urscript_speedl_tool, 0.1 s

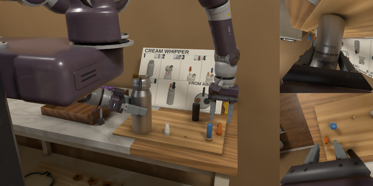R 282 369 761, 0 100 0, -92 0 38, 47. L -4 340 806, 93 34 16, -17 0 99, 76. Base. Camera 447, -1 33 94, 100 2 0

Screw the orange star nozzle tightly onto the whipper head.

speedl(in_tool([0.001, 0.000, 0.079, 0.00, 0.00, 0.00]), a=5) # right
rq_move(128) # right
speedl(in_tool([0.000, 0.000, 0.000, 0.00, 0.00, 0.00]), a=5) # left
rq_move(77) # left
set_base([0.000, 0.000, 0.00])
